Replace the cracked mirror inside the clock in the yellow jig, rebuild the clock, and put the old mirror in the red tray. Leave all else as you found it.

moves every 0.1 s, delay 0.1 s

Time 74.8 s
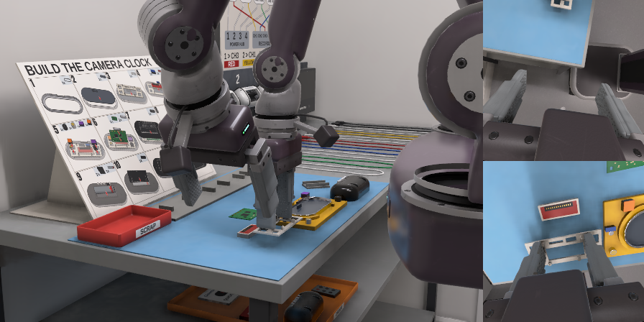C512 R514571476500600500545500589053e541451471 L497552427523586545589500455094e523447386

R520500551
R522500557
R521499552
R517500542
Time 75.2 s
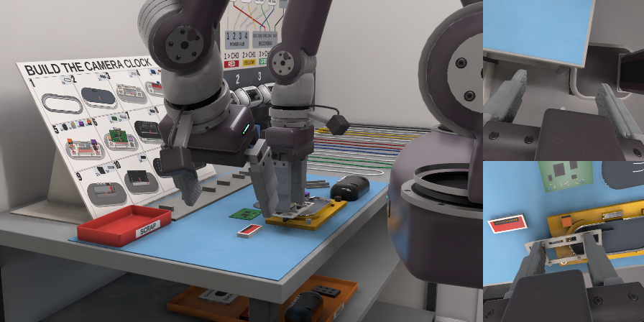C512 R521571496499600499545502589053e546450483 L497552427523586545589500455094e523447386

R511502527
R506504514
R503502505
hold
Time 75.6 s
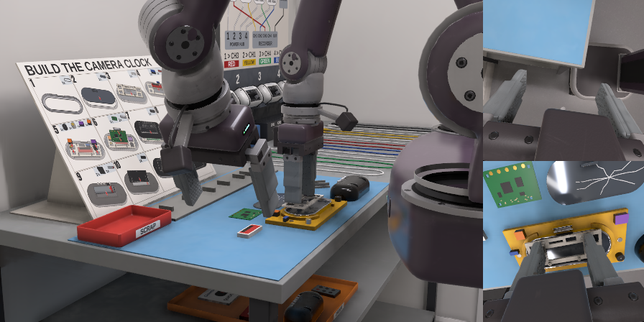C512 R526572508500600500545500589053e549451491 L497552427523587545589500455094e523447386

hold
hold
R502500499
R504500498
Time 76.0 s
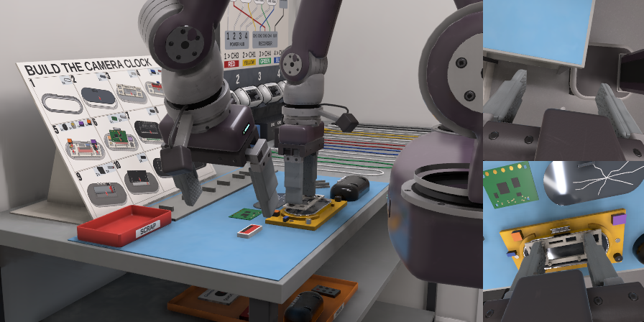C512 R527572509500600500545500589053e549451491 L497552427523587545589500455094e523447386

R506499497500501500500
R505499498
R503499499
R502500499
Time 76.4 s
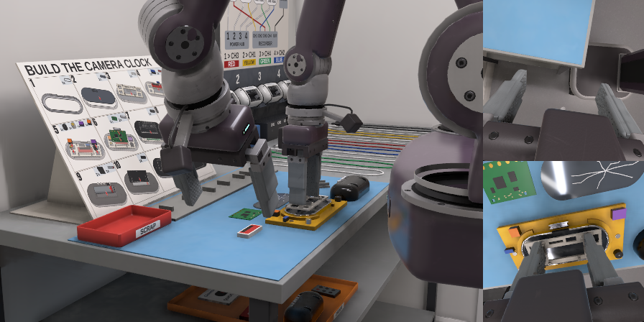C512 R528572508500600500546500589053e550451491 L497552427523587545589500455094e523447386

R501501499
R501501499
R501501499
R501501499
